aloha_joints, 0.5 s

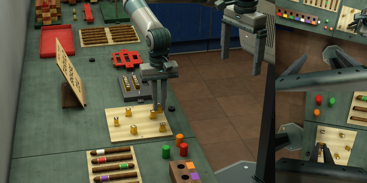R joints 99 17 -105 99 -83 77 11, 580 -16 82, 0 0 -100, 93 -36 0, 17. L joints 120 51 -89 120 119 -101 72, 460 250 325, 0 0 -100, 0 -100 0, 128. Torso joints 703. Base. Camera 1361 1184 921, -44 -76 -48, -86 51 -3
[2.092, 0.889, -1.553, 2.094, 2.071, -1.762, 1.258, 1.00, 1.730, 0.299, -1.830, 1.725, -1.453, 1.337, 0.189, 0.13, 0.703, 0.000, 0.000, 0.000]

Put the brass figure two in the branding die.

[2.093, 0.889, -1.552, 2.092, 2.072, -1.764, 1.257, 1.00, 1.794, 0.638, -1.877, 2.053, -1.490, 1.335, 0.176, 0.00, 0.702, 0.000, 0.000, 0.000]
